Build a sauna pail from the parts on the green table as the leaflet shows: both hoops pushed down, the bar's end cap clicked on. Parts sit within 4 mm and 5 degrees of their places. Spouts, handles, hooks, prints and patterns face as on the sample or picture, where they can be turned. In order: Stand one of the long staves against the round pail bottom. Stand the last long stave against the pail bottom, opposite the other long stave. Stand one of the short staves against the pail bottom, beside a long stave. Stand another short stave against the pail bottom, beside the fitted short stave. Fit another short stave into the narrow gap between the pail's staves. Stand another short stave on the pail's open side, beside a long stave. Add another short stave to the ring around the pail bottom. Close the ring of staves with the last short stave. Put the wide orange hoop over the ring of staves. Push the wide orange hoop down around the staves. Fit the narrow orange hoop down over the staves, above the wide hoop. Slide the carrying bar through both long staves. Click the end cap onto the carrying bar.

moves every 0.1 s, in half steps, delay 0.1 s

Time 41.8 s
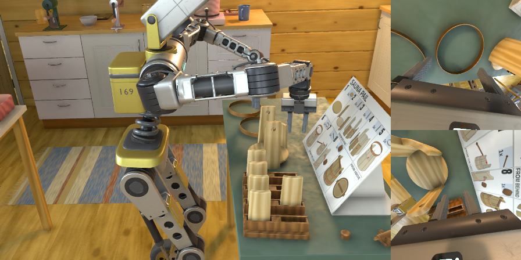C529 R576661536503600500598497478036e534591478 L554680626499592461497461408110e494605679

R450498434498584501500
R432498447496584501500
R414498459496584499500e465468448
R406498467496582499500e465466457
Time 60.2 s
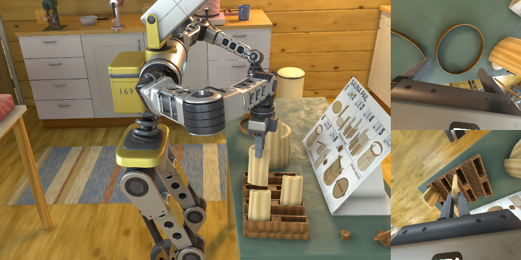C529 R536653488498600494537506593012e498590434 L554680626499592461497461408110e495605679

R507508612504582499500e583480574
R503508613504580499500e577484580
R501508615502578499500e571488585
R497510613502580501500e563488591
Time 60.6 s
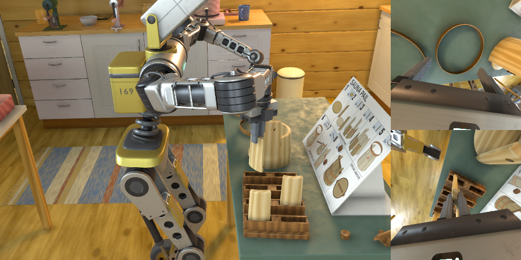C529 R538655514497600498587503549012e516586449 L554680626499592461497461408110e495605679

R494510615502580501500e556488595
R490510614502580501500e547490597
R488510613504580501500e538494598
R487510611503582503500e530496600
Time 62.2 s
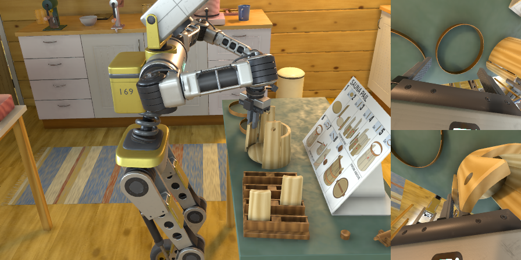C529 R543673571496600505568507427012e536592501 L554680626499592461497461408110e495605679

R506502493
R510500488500498500500
R510500486
R507500490
R505500495
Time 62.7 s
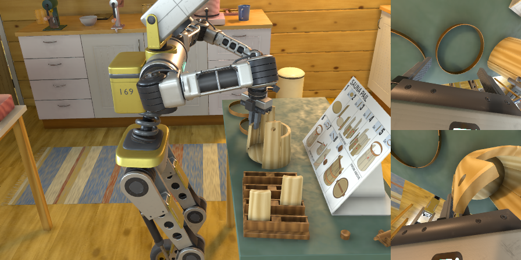C529 R544673569495600506568507427012e537593499 L554680626499592461497461408110e495605679

hold
hold
hold
R500500500500500500520
hold
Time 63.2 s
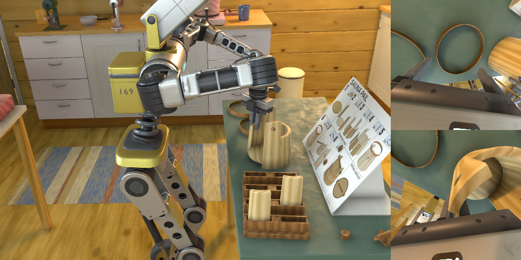C529 R545673568495600505568507427012e537593499 L554680626499592461497461408110e495605679

hold
hold
R500494500
R501482498
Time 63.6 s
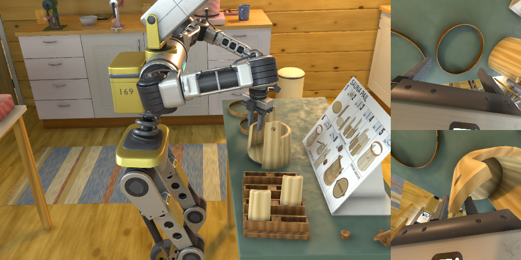C529 R545673568495600505568507427032e537593499 L554680626499592461497461408110e495605679

R498468491500498500500
R492454477500492500500
R487452457501474498504
R480464438499450498500
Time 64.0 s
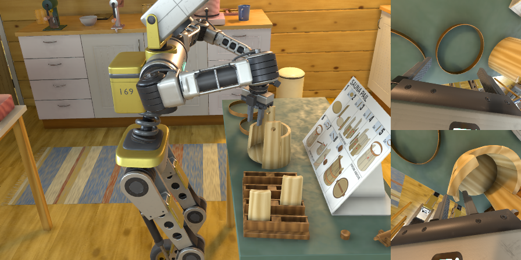C529 R544667566495600505570507429032e536589496 L554680626499592461497461408110e495605679

R473476421499432498500
R468478410499424498500e479480419
R469476404499422496500
R472478401499424498500
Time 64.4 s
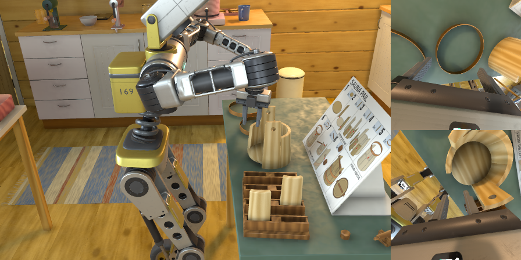C529 R538659548496600503596504473036e533584480 L554680626499592461497461408110e495605679

R484482398498424499500
R496486397498420499500
R511488397496418499500
R527492398496418499500e449510425
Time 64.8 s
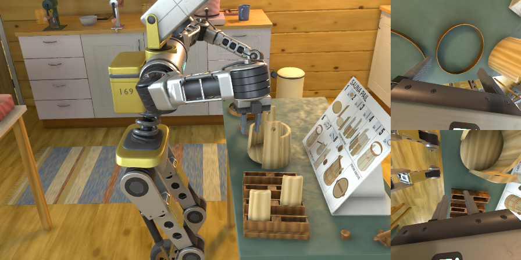C529 R535656526497600500595503530036e524584460 L554680626499592461497461408110e495605679

R542498404496420501500e453512439
R555502410496424501500e461514454
R564506414495424503500
R565508417497424503500
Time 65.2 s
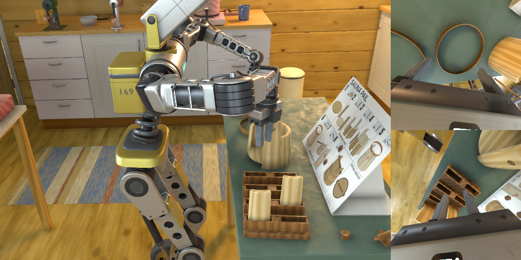C529 R544655506498600496564504576036e514587446 L554680626499592461497461408110e495605679

R562512416497424503500
R554512413498426501500
R541512414498444501500
R526514416498472499500
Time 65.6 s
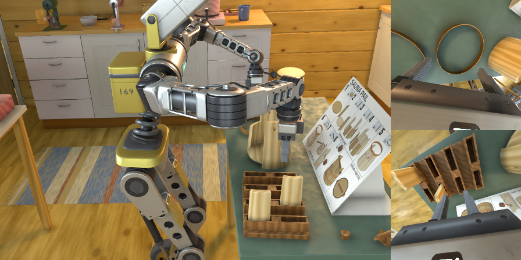C529 R556658488499600494517506598036e509591440 L554680626499592461497461408110e495605679

R513514431498492499500e474508480
R504510451e479502486
R501506475
R499502489
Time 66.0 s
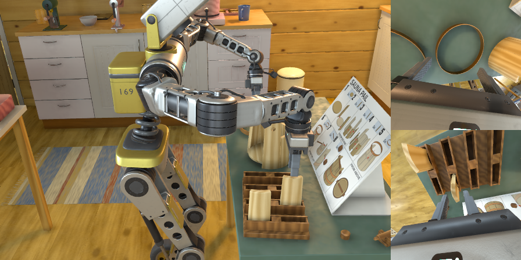C529 R559660476499600493510507599036e503594436 L554680626499592461497461408110e495605679

hold
hold
hold
R500508500
R500516500
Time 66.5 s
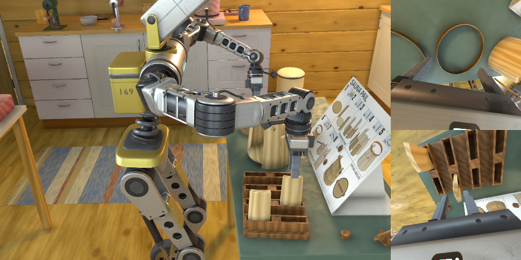C529 R559660474499600493510507599036e502594435 L554680626499592461497461408110e495605679

R501528498
R501536498
R501532498
R499522498
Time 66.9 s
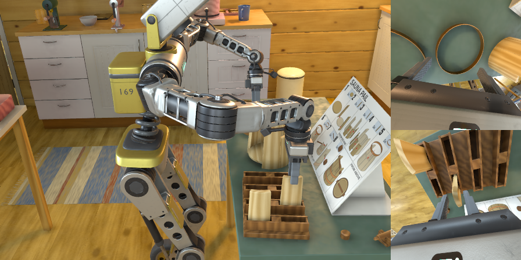C529 R559667474499600493510507599036e503596435 L554680626499592461497461408110e495605679

R500510500
R500504500500500500464
hold
hold
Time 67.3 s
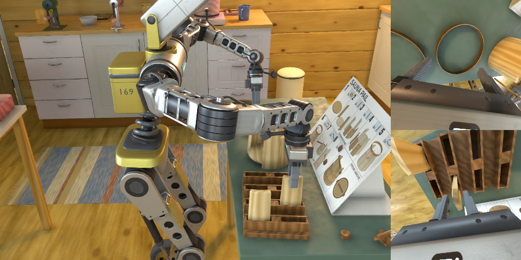C529 R559669474499600493510507599018e503597435 L554680626499592461497461408110e495605679

hold
R500498500
R500486500
R500470500
R500442500
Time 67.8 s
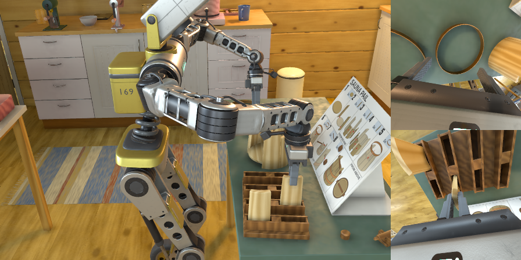C529 R559668474499600493510507599012e503597435 L554680626499592461497461408110e495605679

R498424508500504500500
R487440538500518500500e506474508
R477472574500536500500e524478519
R470492598502552501500e535480529
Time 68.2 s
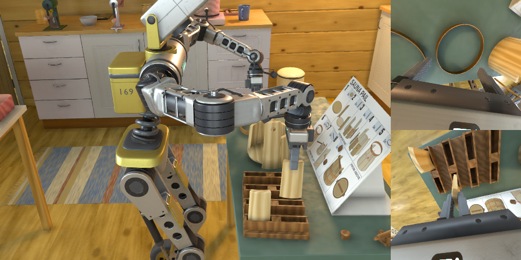C529 R558656475499600493513507599012e502592436 L554680626499592461497461408110e495605679

R468498605502562499500e543484537
R463498608502564499500e544482542
R461500607502562499500e546482549
R461502605502560501500e547484553
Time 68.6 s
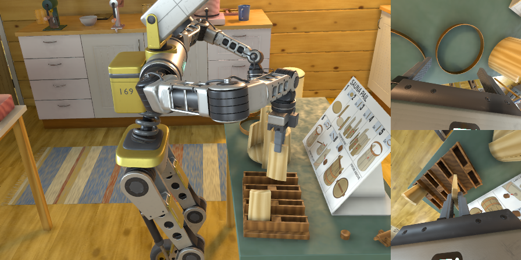C529 R551654498497600495554506584012e511588443 L554680626499592461497461408110e495605679

R460504605502560501500e549488560
R458506604502560501500e548486566
R454508603502562501500e544486571
R454512601501564502500e542488579
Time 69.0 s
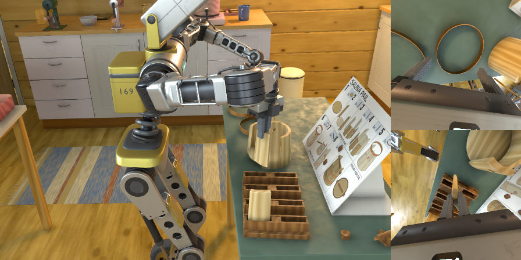C529 R542655521496600497584505554012e522585456 L554680626499592461497461408110e495605679

R457516600499564502500
R463520593499562502500
R472528584499554502500
R489538568502534501500
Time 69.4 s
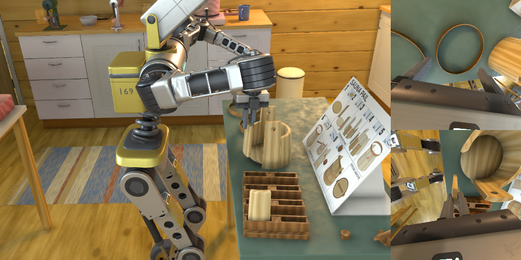C529 R534657540494600498598507516012e530583474 L554680626499592461497461408110e495605679

R505546554
R516550540
R523550529500500500500
R518540516
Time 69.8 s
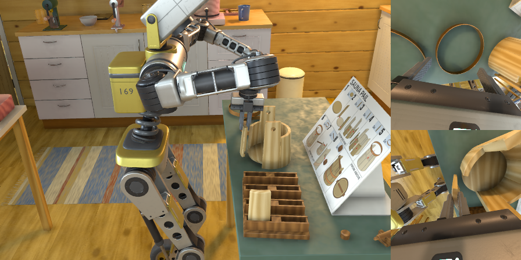C529 R533667554493600500600507496012e535588486 L554680626499592461497461408110e495605679

R510526507
hold
hold
hold
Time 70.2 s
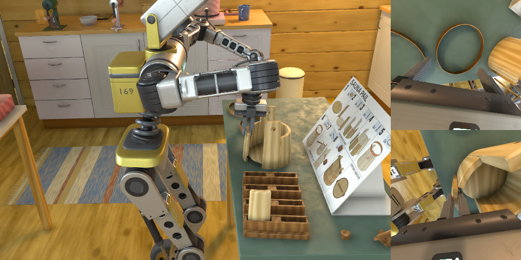C529 R536673556493600500600507496012e536592489 L554680626499592461497461408110e495605679

R506502500
R515502498
R517500499
R513500498
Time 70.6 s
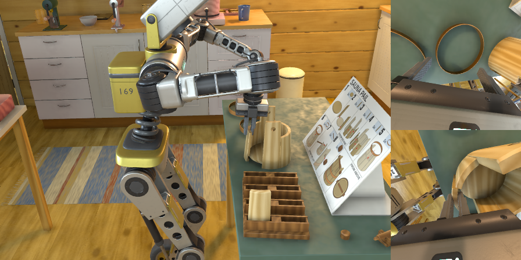C529 R538673556493600500600507496012e536593489 L554680626499592461497461408110e495605679

hold
hold
R502500501
hold
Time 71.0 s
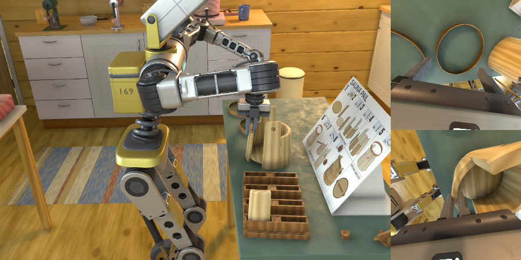C529 R539673556493600500600507496012e536593489 L554680626499592461497461408110e495605679

R500502500498498499520
hold
R500500500500500500500
hold
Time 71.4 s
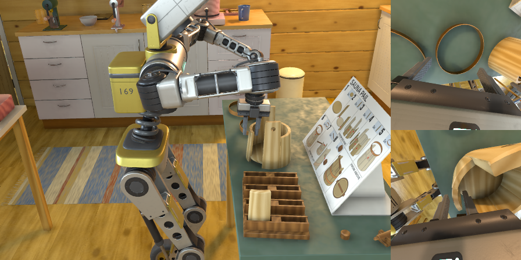C529 R539673556493600500600507497032e536593489 L554680626499592461497461408110e495605679

R500498500
R500488500
R501472498500498500500
R500452485500492500500
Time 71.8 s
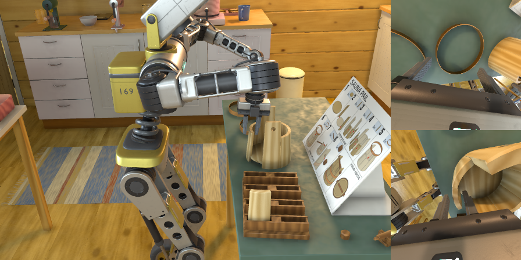C529 R539672556493600500600507496032e536592489 L554680626499592461497461408110e495605679

R495442465500482500504e486460463
R489448437501462498500
R482462412501444498500
R479472398501440498500
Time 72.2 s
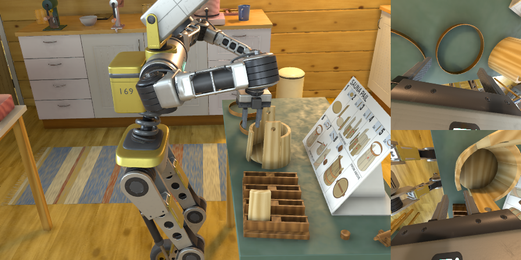C529 R537661547494600499598506517036e533585481 L554680626499592461497461408110e495605679

R478478394500442500500
R481482393500444500500
R483486391500446500500
R488490390498446499500e429506407
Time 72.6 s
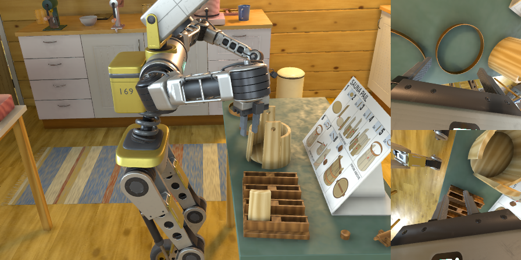C529 R534656527496600498585505552036e524584459 L554680626499592461497461408110e495605679

R492494390498446499500e421510413
R495500388498446501500e415520418
R499506387498446501500e411528425
R503512388498444501500e412532437
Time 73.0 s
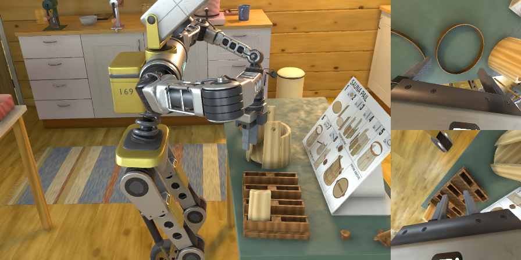C529 R531655501497600496555505583036e507587440 L554680626499592461497461408110e495605679

R505514389498444501500
R507516390496446501500
R506516391496452501500
R506514398498470499500
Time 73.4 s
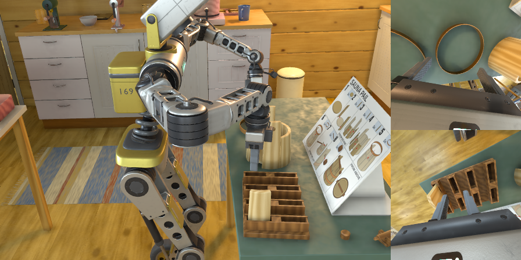C529 R532658477499600494518506598036e487595428 L554680626499592461497461408110e495605679

R507512409
R507508433
R504506457
R504502480
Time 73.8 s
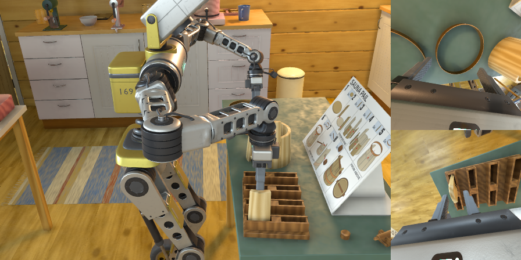C529 R533660460500600494510506599036e474601424 L554680626499592461497461408110e495605679

R502500494
hold
hold
hold
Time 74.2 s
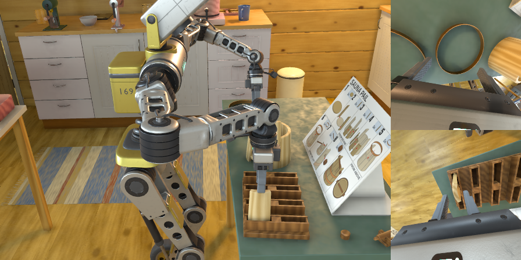C529 R533660459500600493510507599036e472601424 L554680626499592461497461408110e495605679

R500508500
R501516498
R501528498
R499536498499500502500
R499532498
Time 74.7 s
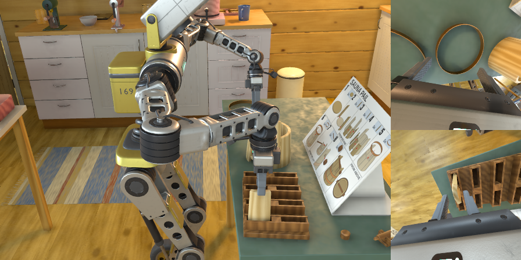C529 R533663459500600493510507599036e473602424 L554680626499592461497461408110e495605679

R501522498
hold
R500504500
hold
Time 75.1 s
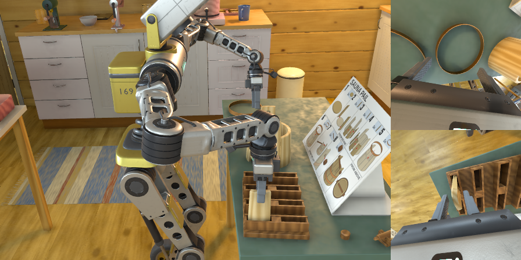C529 R533668458499600493510507599036e474602424 L554680626499592461497461408110e495605679

R500500500500500500464
hold
hold
R500500500
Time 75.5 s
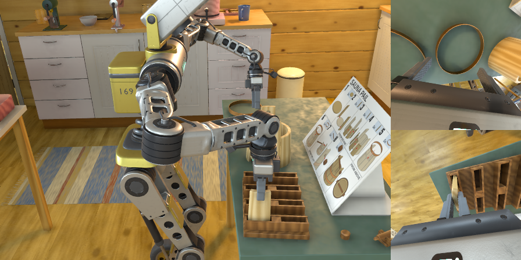C529 R533669458499600493510507599012e474602424 L554680626499592461497461408110e495605679

R500494500
R500480500
R500456500
R500430500
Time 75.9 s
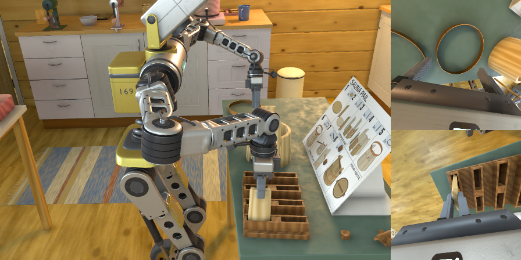C529 R533667458499600493510507599012e473602424 L554680626499592461497461408110e495605679

R503424520500506500500
R511438555500514500500e543466510
R517456586500524500500e573456521
R521468600500530500500e584452528
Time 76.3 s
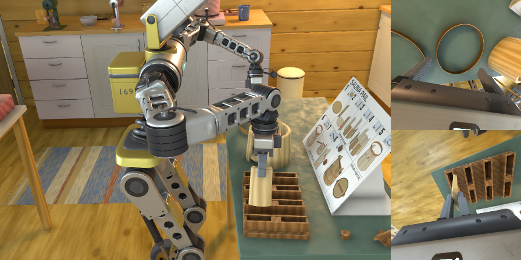C529 R534653463499600493515507599012e476598425 L554680626499592461497461408110e495605679

R520478606502532501500e589456538
R517484607502530501500e589458546
R512492610502530501500e587464554
R510502611501530498500e584470562
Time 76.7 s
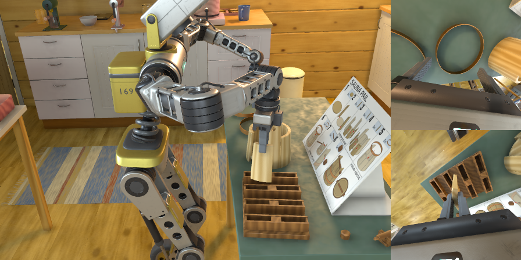C529 R538647485497600493536507593012e495589432 L554680626499592461497461408110e495605679

R504514609501532498500e581478567
R499524606500532500500e577484572
R497532605502532501500e574494577
R496538603502532501500e568502582
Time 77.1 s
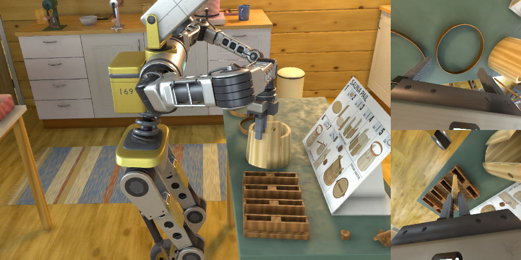C529 R540650508496600494556507583012e513583447 L554680626499592461497461408110e495605679

R496542595501528498500e559508577
R498542580501522498500e548512572
R504544568502514501500e540518565
R506548558502506501500
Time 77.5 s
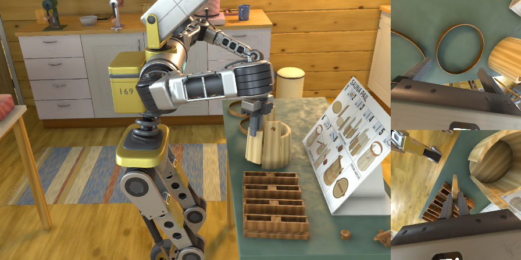C529 R539659530495600495572507569012e526584464 L554680626499592461497461408110e495605679

R509550548
R511552541
R510544530
R506530516
